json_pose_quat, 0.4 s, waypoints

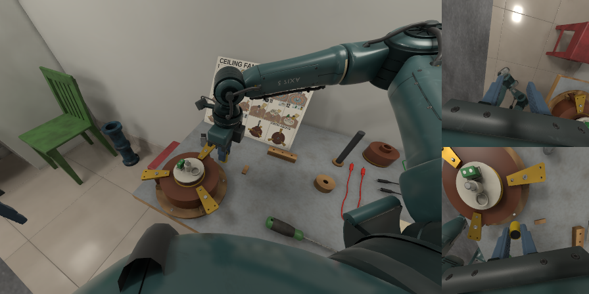R 412 -138 148, 3 2 -100, 71 -71 0, 20. L 331 330 183, 0 0 -100, 71 -70 0, 46. Base. Head -18 46. Camera 106 -26 511, 66 -22 -72, -32 -95 0
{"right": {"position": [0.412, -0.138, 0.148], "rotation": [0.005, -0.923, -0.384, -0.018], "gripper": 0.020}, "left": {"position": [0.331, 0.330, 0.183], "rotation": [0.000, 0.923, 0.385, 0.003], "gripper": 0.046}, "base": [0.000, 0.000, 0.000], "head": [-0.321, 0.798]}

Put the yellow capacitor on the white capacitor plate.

{"right": {"position": [0.417, -0.058, 0.156], "rotation": [0.008, -0.923, -0.383, -0.023], "gripper": 0.000}, "left": {"position": [0.330, 0.330, 0.182], "rotation": [0.001, 0.923, 0.385, 0.002]}}
